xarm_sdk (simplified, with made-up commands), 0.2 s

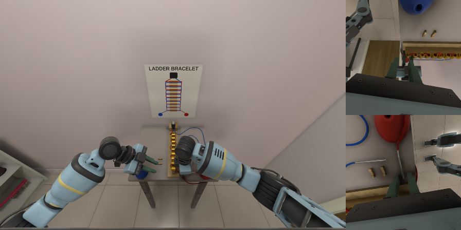R 404 -52 17, -1 -1 -100, -100 -5 1, 22. L 382 83 110, -1 -70 -71, 98 -16 15, 25. Base. Head 0 40. Camera 137 0 621, 77 0 -64, 0 -100 0
right.set_servo_cartesian([403.9, -51.9, 17.1, 179.5, -0.8, -87.0])
right.set_gripper_position(173)
left.set_servo_cartesian([382.3, 83.2, 110.3, 168.2, 43.5, 72.7])
left.set_gripper_position(197)
base.move(0.0, 0.0, 0.0)
head.move(0.0, 40.1)

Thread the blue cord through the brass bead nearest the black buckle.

right.set_servo_cartesian([403.7, -51.7, 36.1, 179.5, -1.0, -86.7])
left.set_servo_cartesian([399.5, 83.7, 111.4, 159.9, 40.8, 60.3])
